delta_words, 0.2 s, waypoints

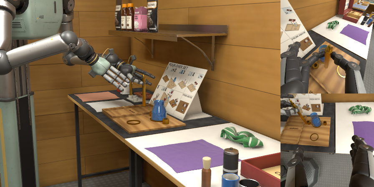R -112 278 1626, 61 71 36, 51 -1 -86, 126, tips 0 -75 145, 23 74 147, 0 74 147, -23 74 147. L 14 326 1897, 74 47 -47, -54 0 -84, 11, tips 0 17 144, 23 -78 145, 0 -12 145, -23 -82 144. Base. Camera 1333, 0 20 98, 100 1 0

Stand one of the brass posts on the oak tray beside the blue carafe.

R right 0i500500500m500500500r500500500 L right 26 up 1 near 46 cw 7 close 11t500484493i500500500m500525487r500500500 B500500500
